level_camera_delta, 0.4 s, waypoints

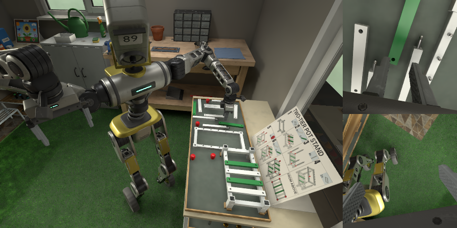R -297 370 354, 0 100 0, -80 0 -60, 110. L 337 760 848, 0 100 0, -13 0 -99, 30. Base. Camera 844, -1 66 76, 100 1 0

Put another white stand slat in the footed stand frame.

R500500500 L492525578501500500500 B500500500
